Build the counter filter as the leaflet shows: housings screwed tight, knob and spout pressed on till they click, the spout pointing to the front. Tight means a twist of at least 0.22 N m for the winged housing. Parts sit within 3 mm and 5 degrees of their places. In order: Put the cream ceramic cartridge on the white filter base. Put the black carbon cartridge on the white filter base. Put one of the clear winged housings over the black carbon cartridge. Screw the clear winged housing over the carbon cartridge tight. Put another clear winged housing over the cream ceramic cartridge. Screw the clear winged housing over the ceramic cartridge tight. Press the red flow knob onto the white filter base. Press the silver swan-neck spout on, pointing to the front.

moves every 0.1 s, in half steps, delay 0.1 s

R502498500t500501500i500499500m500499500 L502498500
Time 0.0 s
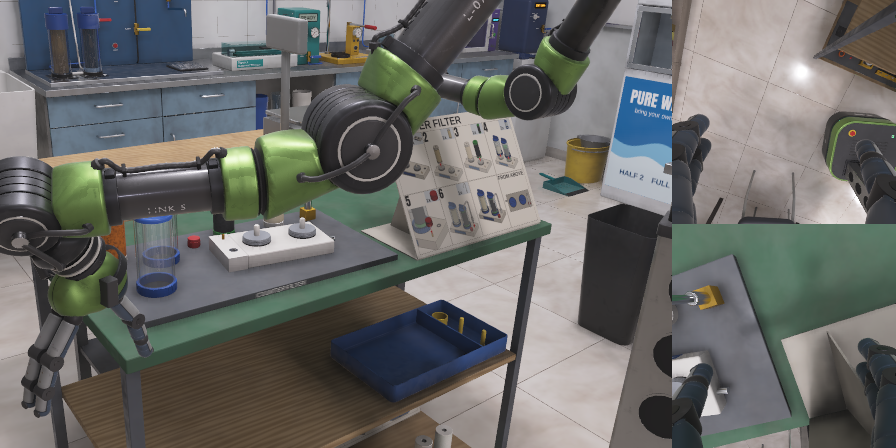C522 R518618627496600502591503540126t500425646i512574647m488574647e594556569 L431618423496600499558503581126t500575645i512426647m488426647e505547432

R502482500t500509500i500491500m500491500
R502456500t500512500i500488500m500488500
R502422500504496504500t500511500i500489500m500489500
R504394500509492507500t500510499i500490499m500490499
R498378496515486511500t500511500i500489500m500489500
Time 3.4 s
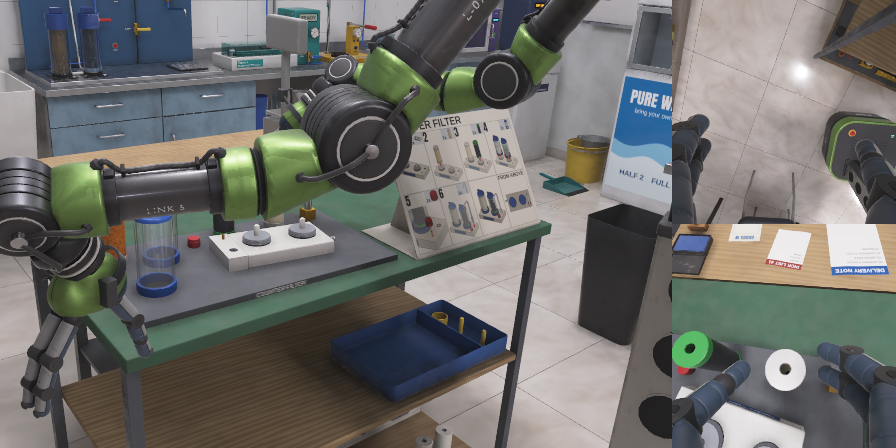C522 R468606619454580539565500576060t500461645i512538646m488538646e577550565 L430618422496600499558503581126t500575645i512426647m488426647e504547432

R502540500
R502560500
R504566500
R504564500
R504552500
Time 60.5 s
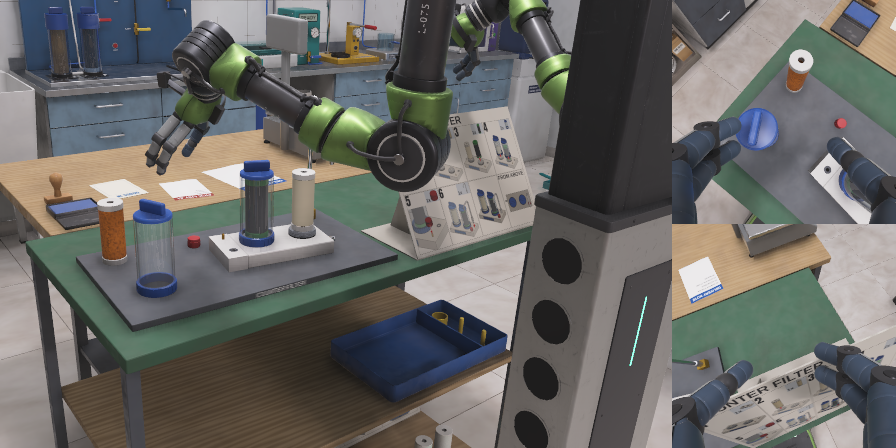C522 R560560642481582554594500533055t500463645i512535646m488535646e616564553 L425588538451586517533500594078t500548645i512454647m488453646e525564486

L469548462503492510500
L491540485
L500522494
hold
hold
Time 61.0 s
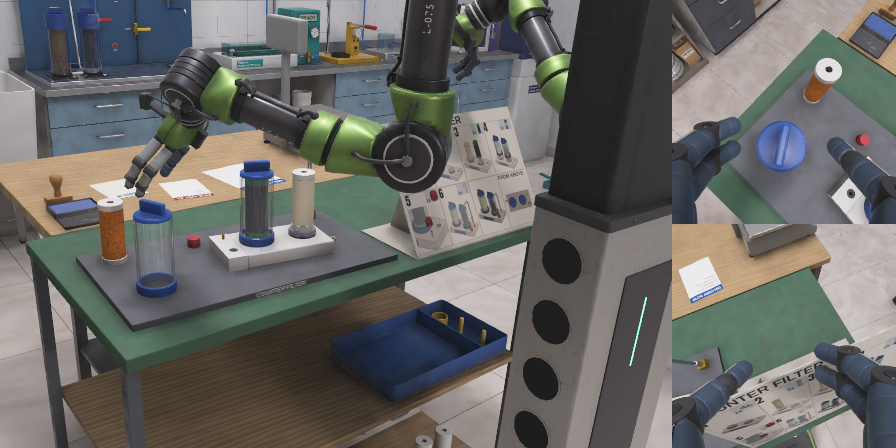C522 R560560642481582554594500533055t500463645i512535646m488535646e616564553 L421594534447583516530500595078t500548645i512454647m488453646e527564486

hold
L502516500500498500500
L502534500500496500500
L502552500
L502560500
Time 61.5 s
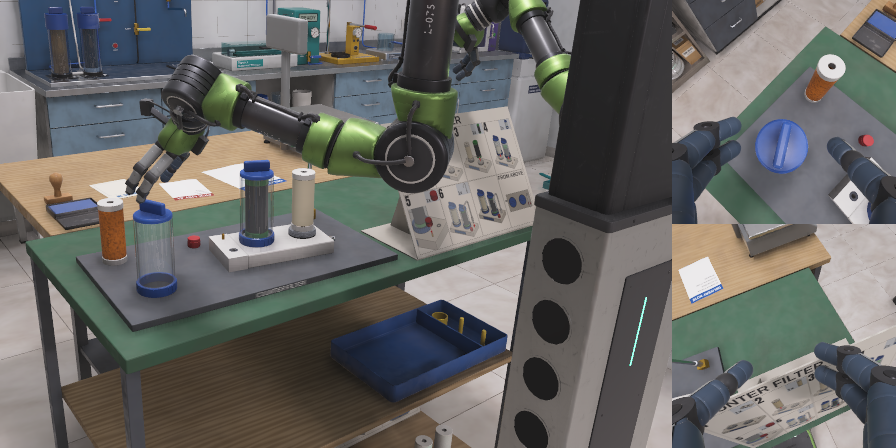C522 R560560642481582554594500533055t500463645i512535646m488535646e616564553 L421599534447584515528500596078t500548645i512454647m488453646e528564486

L504564500
L504562498
L502554498500500500500
L502544498
L502528498
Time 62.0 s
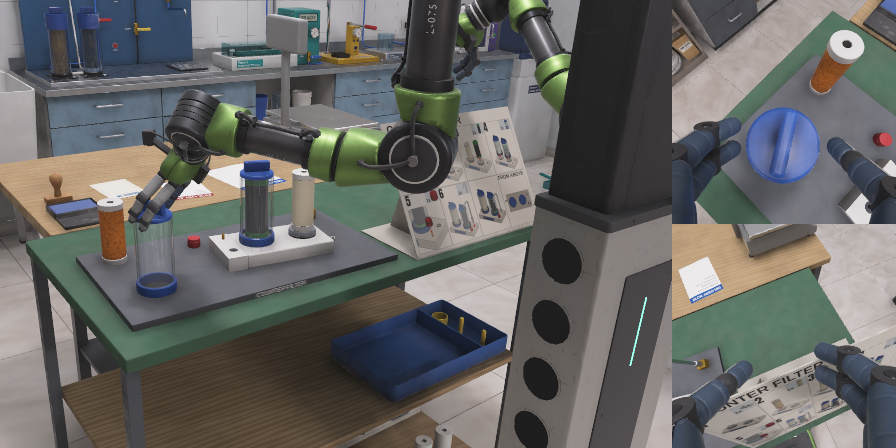C522 R560560642481582554594500533055t500463645i512535646m488535646e616564553 L421612534447584515528500596078t500548645i512454647m488453646e529564485

hold
hold
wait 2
L502498500t500495500i500505500m500505500
hold
Lt500495500i500505500m500505500
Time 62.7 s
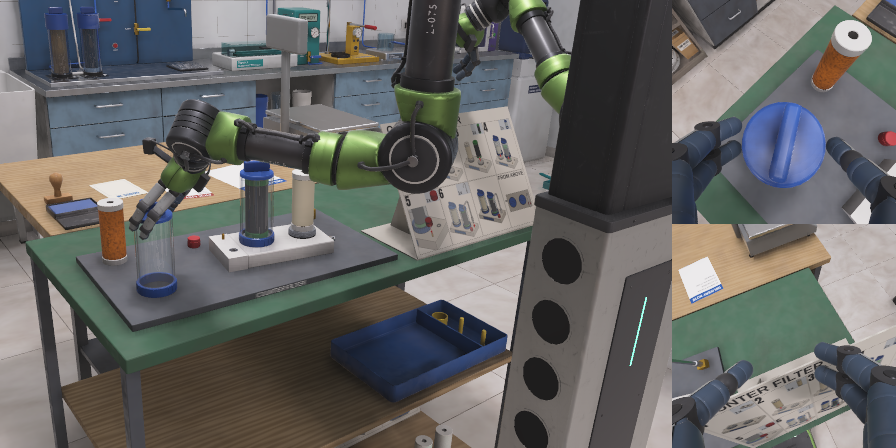C522 R560560642481582554594500533055t500463645i512535646m488535646e616564553 L421613534447584515528500596070t500544645i512457647m488457646e529564485

Lt500495500i500505500m500505500
Lt500495500i500505500m500505500
Lt500495500i500505500m500505500
Lt500499500i500501500m500501500
Lt500495500i500503500m500503500
Lt500491499i500506499m500507499
Lt500488498i500509499m500509499
hold
Lt500489498i500510499m500510499
L502486498m500511499
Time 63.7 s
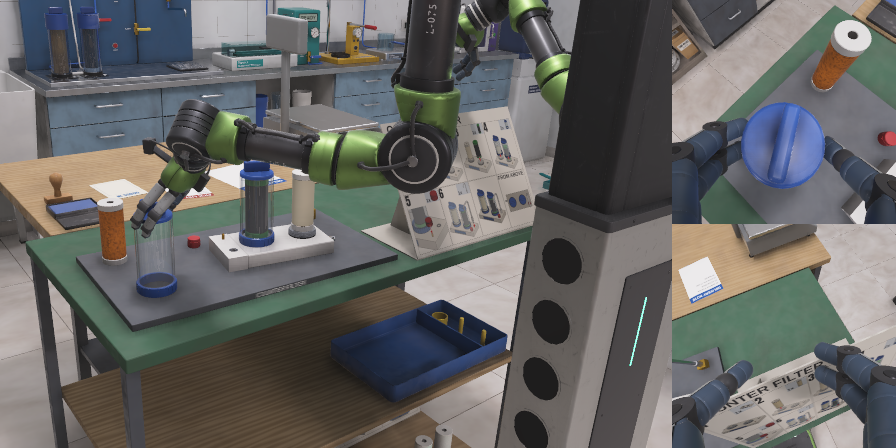C522 R560560642481582554594500533055t500463645i512535646m488535646e616564553 L421613534447584515528500596061t500539645i512461647m488460646e529564485

L502466498500504500500
L502434500500506500500
L504404502500510500500
L508382505500512500500
L517368511500516500500
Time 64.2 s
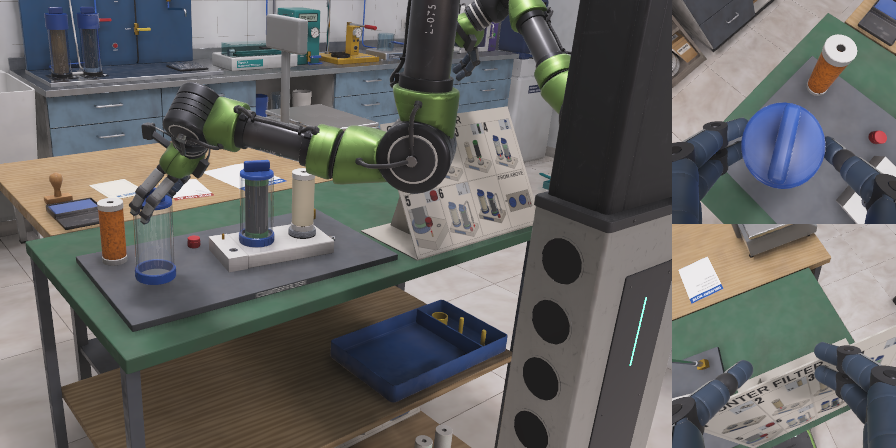C522 R560560642481582554594500533055t500463645i512535646m488535646e616564553 L421602534448584517532500595061t500539645i512461647m488461646e527564486

L525364518500518500500
L538364529500520500500
L551372540500520500500
L562382552500522500500
L575398563500522500500
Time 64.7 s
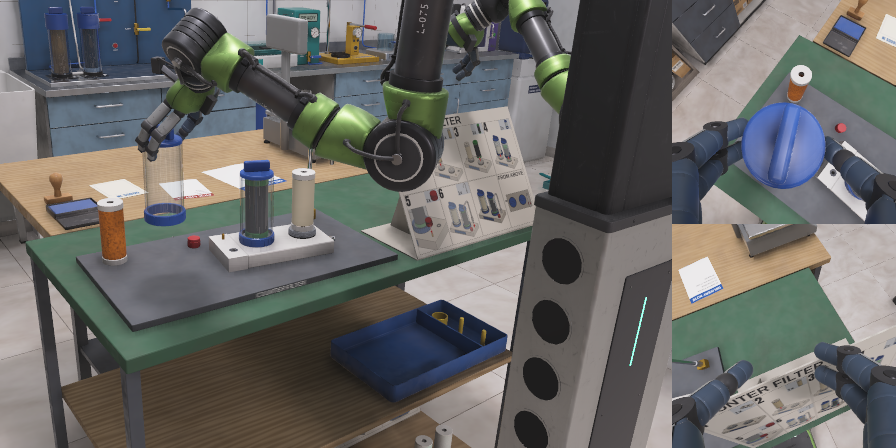C522 R560560642481582554594500533055t500463645i512535646m488535646e616564553 L428575540450584524544500590061t500539645i512461647m488461646e522564487

L586414572500522500500
L596432581500522498500
L603448587500522498500
L607462590502520498500
L609476592502520500500
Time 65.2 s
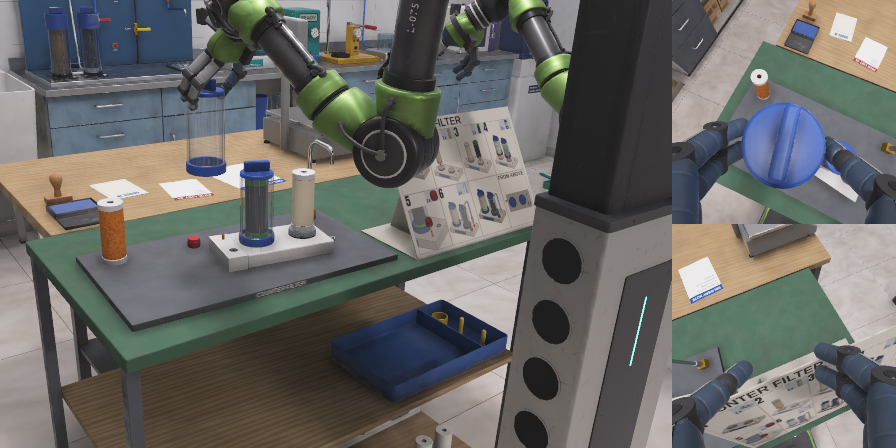C522 R560560642481582554594500533055t500463645i512535646m488535646e616564553 L446560556455584530557501582061t500539645i512462647m488461646e521564489

L611486592502518500500
L611494592502518500500
L611496592502518498500
L609498592502518498500
L603508587502518500500
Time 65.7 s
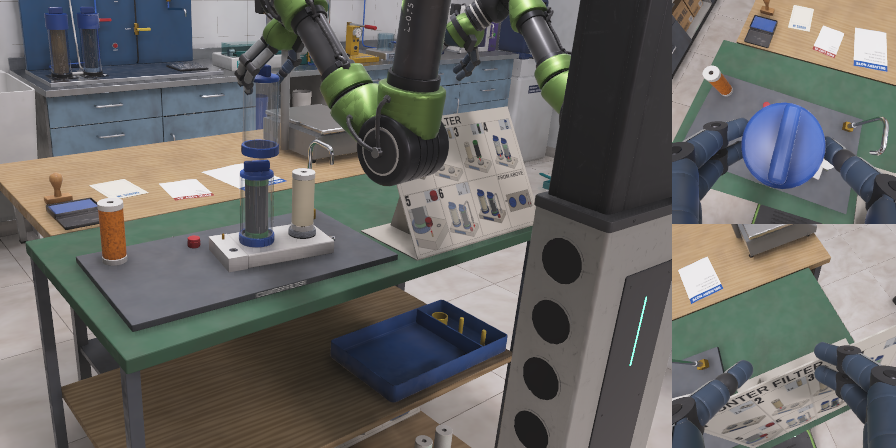C522 R560560642481582554594500533055t500463645i512535646m488535646e616564553 L469558576459584536567501574061t500539645i512462647m488461646e523564491

L592530577502518500500
L570548557500514500500
L542558531500510498500
L519550513
L506532502502504500500
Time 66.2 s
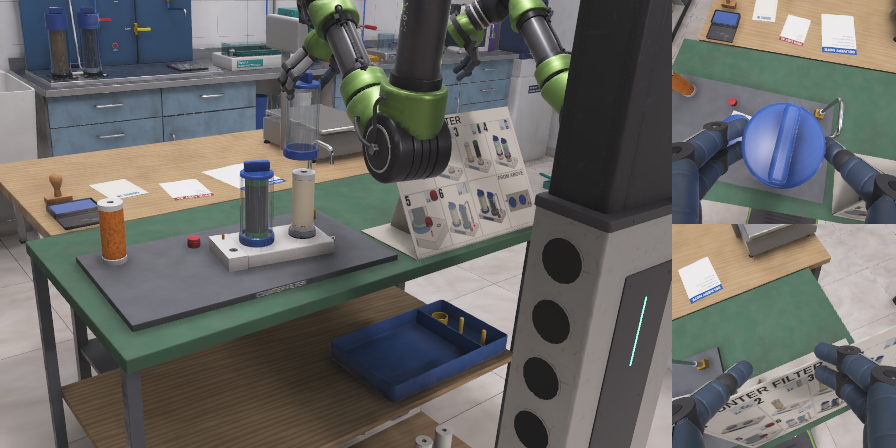C522 R560560642481582554594500533055t500463645i512535646m488535646e616564553 L484565589463584540574501567061t500539645i512462647m488461646e525564489

hold
L502504498502502500500
hold
hold
L502508496498500502500
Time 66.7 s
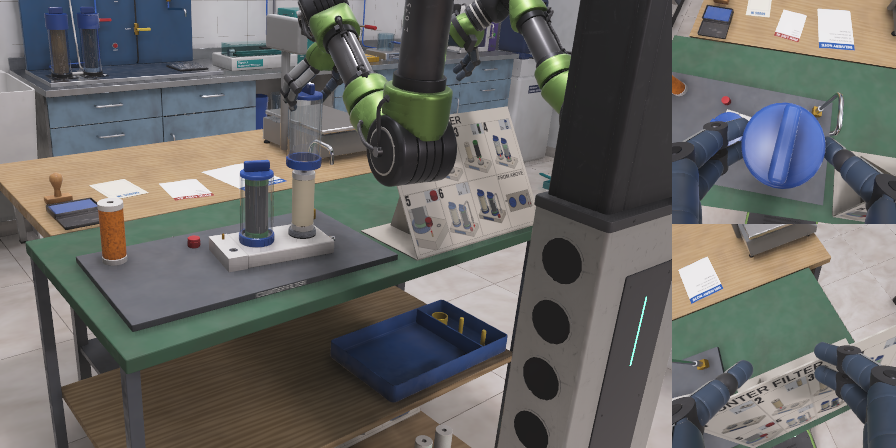C522 R560560642481582554594500533055t500463645i512535646m488535646e616564553 L485568589464584541575500566061t500539645i512462647m488461646e526564488

L502522496
L502538496498500502500
L502550498
L502564498
L502574498
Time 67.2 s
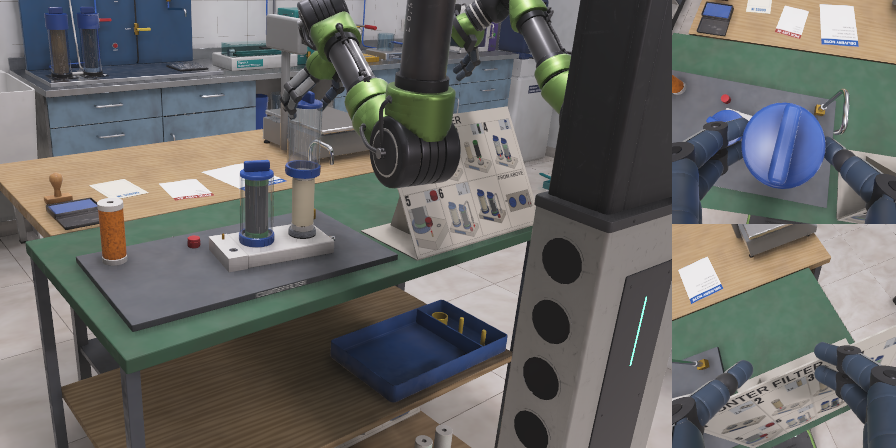C522 R560560642481582554594500533055t500463645i512535646m488535646e616564553 L485575589463584540575501566061t500539645i512462647m488461646e528564485

L502582498
L502584496
L502582496
L502578496
L500568498
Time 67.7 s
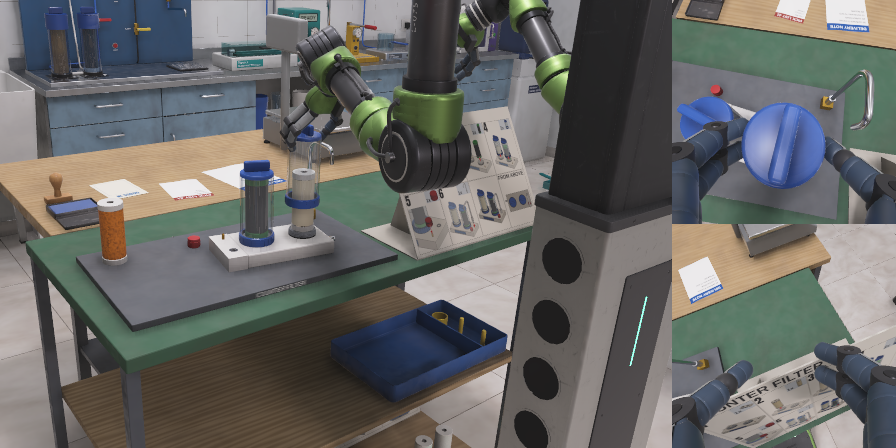C522 R560560642481582554594500533055t500463645i512535646m488535646e616564553 L485594589463584540575502566061t500539645i512462647m488461646e530564480

L500558498
L502546498
L502534496
hold
L502508496
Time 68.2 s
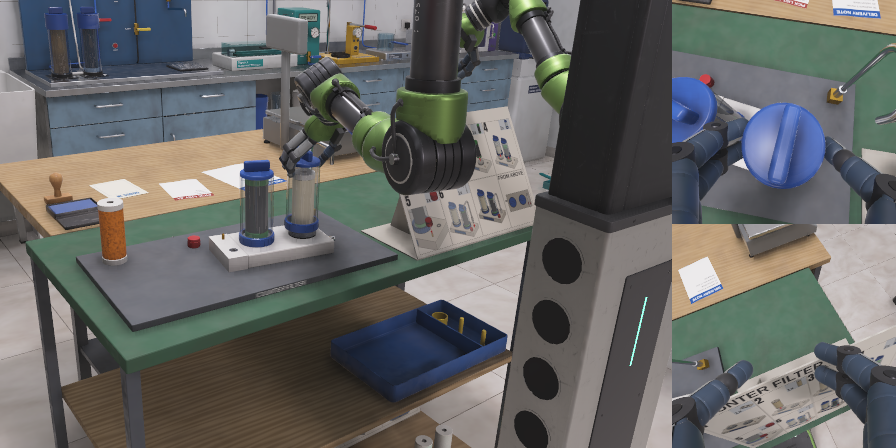C522 R560560642481582554594500533055t500463645i512535646m488535646e616564553 L485603589463584540575501566061t500539645i512462647m488461646e531564478

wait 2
L502500498t500491499i500507499m500507499
Lt500497500i500502500m500503500
L502498498t500501500i500499500m500499500
L502494498498500500500t500502500i500498500m500498500
L502482500488498501500t500503500i500497500m500497500
L502468502478498504500t500504500i500496500m500496500
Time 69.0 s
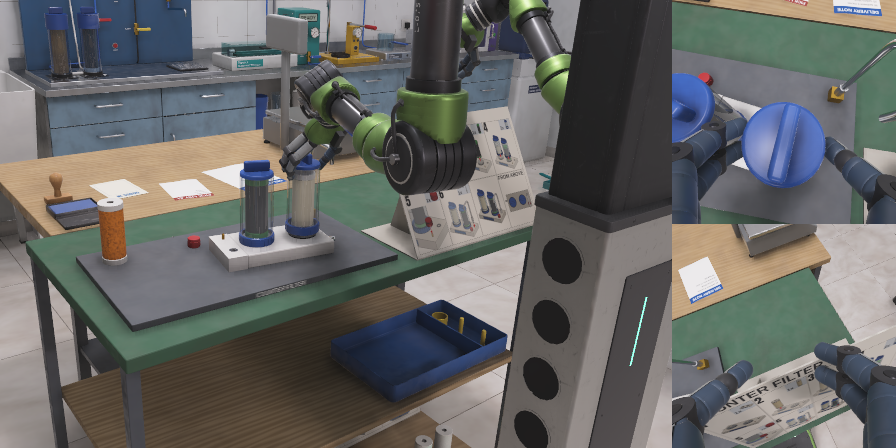C522 R560560642481582554594500533055t500463645i512535646m488535646e616564553 L485603589463584539575502566066t500542645i512459647m488459646e531564479

L500456504470496504500t500507500i500493500m500494500
L500452502464496505500i500495500
L496454496462496503500
L491462491460494503500m500499500
L485472483460494503500
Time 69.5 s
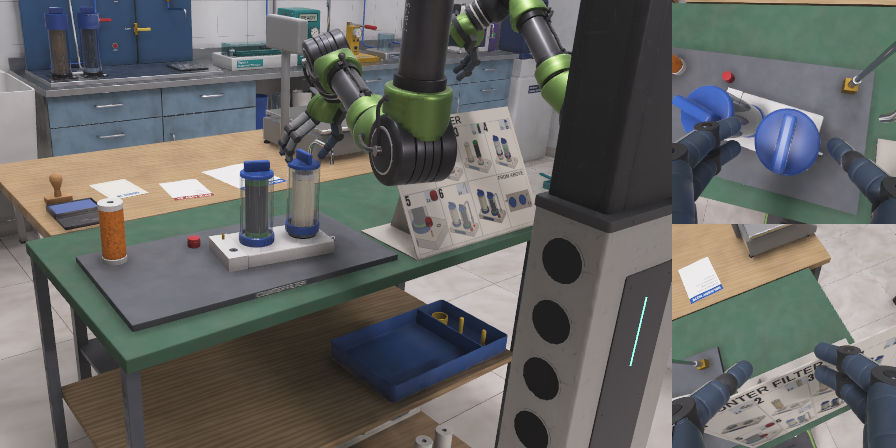C522 R560560642481582554594500533055t500463645i512535646m488535646e616564553 L484594588459590513572523565078t500548645i512453647m488453646e525564491

L482480475462494503500
L489488463476494502500t500500501
L496494452488492499500
L494500446498490498500
L482502447502488498500
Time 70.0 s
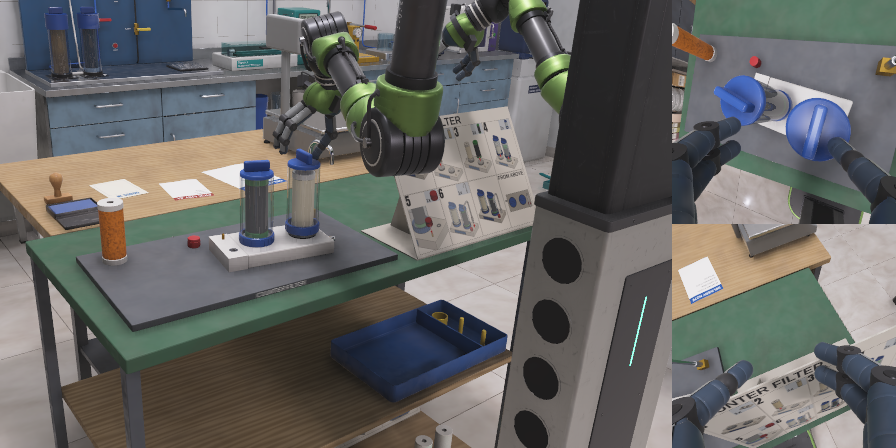C522 R560560642481582554594500533055t500463645i512535646m488535646e616564553 L482592581459591499569532565078t500549646i512453647m488453646e524564494

L467502458504488498500
L458502473504488498500
L453504493504488500500t500496500
L455504511504488500500t500494500
L464502531506488500500t500493500
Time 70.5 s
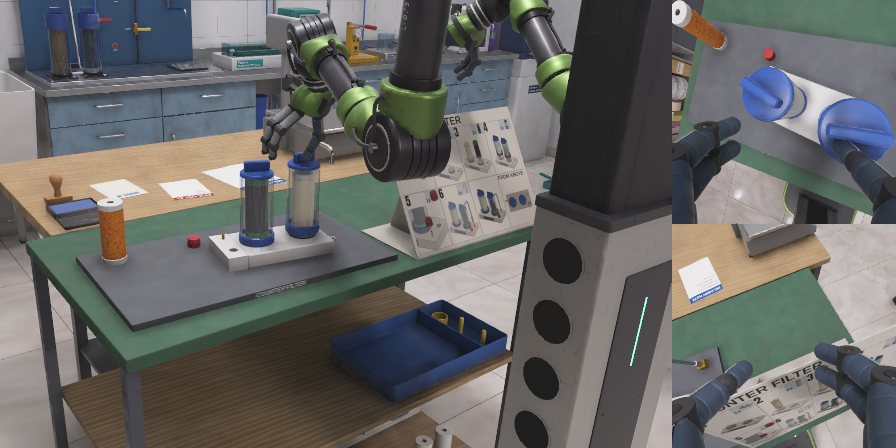C522 R560560642481582554594500533055t500463645i512535646m488535646e616564553 L474593577461592498564529572077t500547646i512453647m488453646e524564493

L479502544506488500500t500496500
L502502550506488500500
L524502546504488500500t500503500
L543502533506488500500t500506500
L555502514506488498500t500507500
